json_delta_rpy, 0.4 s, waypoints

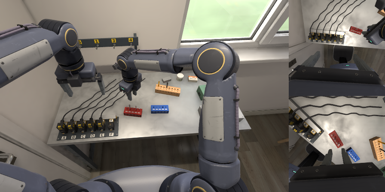R 498 20 172, -1 0 -100, 78 -63 -1, 30. L 404 182 330, 0 0 -100, 0 -100 0, 110. Camera 48 -5 746, 61 -5 -79, -8 -100 0

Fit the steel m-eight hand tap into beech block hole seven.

{"right": {"position": {"x": 4.1, "y": 23.4, "z": -45.6}, "rotation": {"roll": 0.2, "pitch": -0.2, "yaw": 6.4}}, "left": {"position": {"x": 0.0, "y": -0.1, "z": 0.2}, "rotation": {"roll": 0.0, "pitch": -0.1, "yaw": 0.0}}}
